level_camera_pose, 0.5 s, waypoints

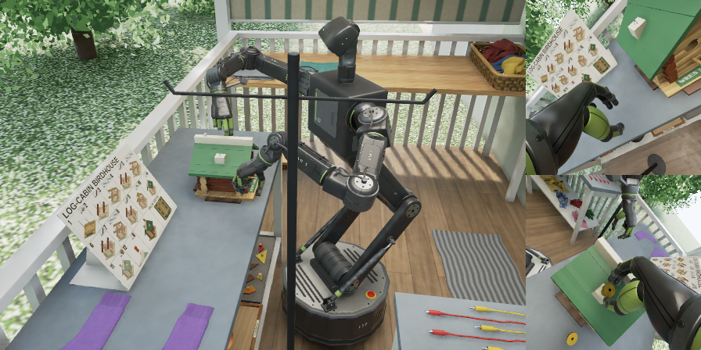R -157 735 1509, 1 100 0, 18 0 -98, 31, tips 14 24 124, 24 70 125, 7 70 125, -10 40 66, -21 39 60. L -66 811 1214, -1 100 -4, 99 1 -17, 37, tips 15 -21 124, 24 -73 125, 7 -73 125, -10 -40 66, -21 -39 60. Base. Camera 942, -1 53 85, 100 3 0
R461684627501600500518500402031t500500500i500500500m500500500r500500500l500500500 L483703553499600496599501483037t500500500i500500500m500500500r500500500l500500500 B500500500

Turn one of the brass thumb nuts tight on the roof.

R461686627501600501595499468032t499500500r500501499l500500499 L484703553499600497598500483037r500500499
